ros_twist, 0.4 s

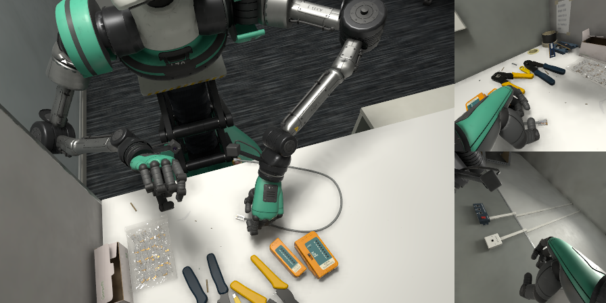R 580 -66 247, 97 8 -23, 15 55 82, 18, tips 17 24 106, 17 70 107, 6 43 74, -10 40 66, -21 39 60. L 556 72 29, -7 -37 -93, -98 18 1, 7, tips 17 -31 105, 18 -63 106, 6 -43 72, -10 -41 64, -21 -39 58. Camera 842 19 791, -54 6 -84, 24 97 -9

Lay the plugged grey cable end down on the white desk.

right_twist: {linear: {x: 0.000, y: 0.000, z: 0.000}, angular: {x: 0.00, y: 0.00, z: 0.00}}
right_gripper: {position: 0.018}
right_thumb: {thumb_x: 0.000, thumb_y: 0.000, thumb_z: 0.000}
right_index: {index_x: 0.000, index_y: 0.000, index_z: 0.000}
right_middle: {middle_x: 0.000, middle_y: 0.000, middle_z: 0.000}
right_ring: {ring_x: 0.000, ring_y: 0.000, ring_z: 0.000}
right_little: {little_x: 0.000, little_y: 0.000, little_z: 0.000}
left_twist: {linear: {x: -0.036, y: 0.116, z: 0.129}, angular: {x: 0.00, y: 0.00, z: 0.00}}
left_gripper: {position: 0.014}
left_thumb: {thumb_x: 0.002, thumb_y: -0.001, thumb_z: 0.001}
left_index: {index_x: -0.001, index_y: 0.002, index_z: -0.001}
left_middle: {middle_x: 0.002, middle_y: 0.000, middle_z: 0.000}
left_ring: {ring_x: 0.000, ring_y: 0.000, ring_z: 0.000}
left_little: {little_x: 0.000, little_y: 0.000, little_z: 0.000}
